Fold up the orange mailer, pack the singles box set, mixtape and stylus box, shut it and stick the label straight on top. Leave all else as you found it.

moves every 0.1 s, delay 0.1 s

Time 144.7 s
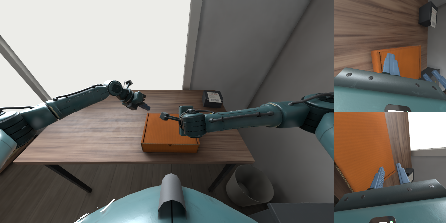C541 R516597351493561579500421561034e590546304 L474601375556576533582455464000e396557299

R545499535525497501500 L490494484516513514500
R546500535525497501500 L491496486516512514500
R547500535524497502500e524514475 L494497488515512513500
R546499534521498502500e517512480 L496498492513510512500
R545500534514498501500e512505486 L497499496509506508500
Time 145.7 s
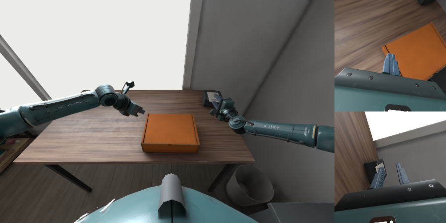C541 R567597390485510598501401510034e613554284 L468598366542577548575500434000e386552292

R529520522e490511507
R517526514
R507520506
R502508502
R500502500
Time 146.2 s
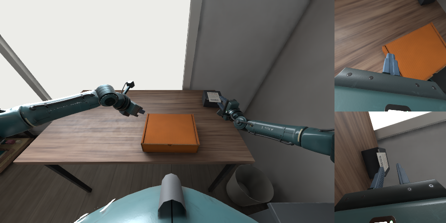C541 R579607399485510598502401510034e609560286 L468598366542577548575500434000e386552292

hold
hold
hold
hold
R499508506
R497517513
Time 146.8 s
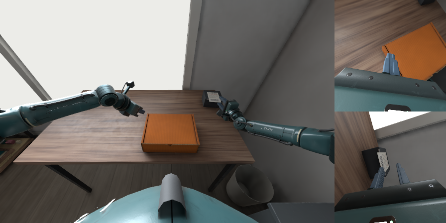C541 R579608399486510598502401510034e608561286 L469598366542577548575500434000e386552293

R496520520
R496517523
R497510518
R498505511499501500500
R500501505
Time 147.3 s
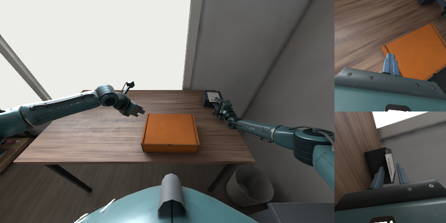C541 R577616409486510598501400510034e596568294 L469599366542577548575500434000e386552292

hold
hold
hold
R500500500500500500466
hold
hold
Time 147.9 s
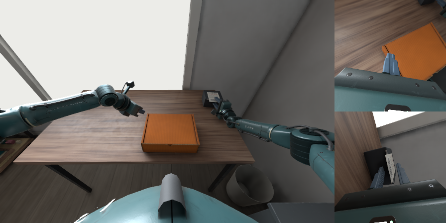C541 R577616410486510599502401510034e595568295 L469598366542577548575500434000e386552292

hold
hold
hold
R500498499
R500492498
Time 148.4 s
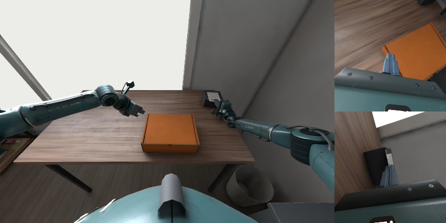C541 R577616410486510599502401510000e595568295 L468598366542577548575500434000e386552293

R500478495
R500460492e528474490 L500499500
R493454487e529469489
R480462479e523473490
R468475472
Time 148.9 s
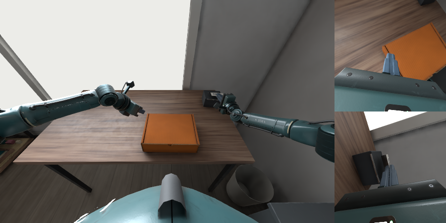C541 R575601406486510599502401511000e605558291 L468598366542577548575500434000e386552293

R459488467499499500500
R455497464499498500500
R454500464499498500500e500496501
R454501464498498500500
R453500463498497500500
